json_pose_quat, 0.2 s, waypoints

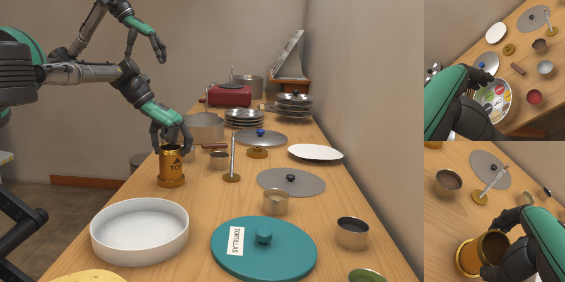R 510 144 92, 2 1 -100, 100 -1 2, 50, tips 13 15 124, 25 79 125, 5 82 125, -10 42 56, -22 42 51. L 357 426 296, 0 0 -100, -100 0 0, 96, tips 15 12 123, 21 -106 124, 4 -106 125, -13 -107 122, -28 -104 102. Base. Camera 712 -647 384, -11 94 -31, 99 12 2
{"right": {"position": [0.510, 0.144, 0.092], "rotation": [0.004, 0.712, 0.703, 0.009], "gripper": 0.050, "thumb": [0.013, 0.015, 0.124], "index": [0.025, 0.079, 0.125], "middle": [0.005, 0.082, 0.125], "ring": [-0.010, 0.042, 0.056], "little": [-0.022, 0.042, 0.051]}, "left": {"position": [0.357, 0.426, 0.296], "rotation": [0.001, -0.707, 0.707, 0.000], "gripper": 0.096, "thumb": [0.015, 0.012, 0.123], "index": [0.021, -0.106, 0.124], "middle": [0.004, -0.106, 0.125], "ring": [-0.013, -0.107, 0.122], "little": [-0.028, -0.104, 0.102]}, "base": [0.000, 0.000, 0.000]}

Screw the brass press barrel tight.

{"right": {"position": [0.509, 0.143, 0.080], "rotation": [0.002, 0.797, 0.604, -0.001], "gripper": 0.036, "thumb": [0.019, 0.060, 0.109], "index": [0.022, 0.057, 0.120], "middle": [0.005, 0.057, 0.119], "ring": [-0.011, 0.042, 0.057]}, "left": {"position": [0.358, 0.426, 0.296], "rotation": [0.000, -0.707, 0.707, 0.000]}}
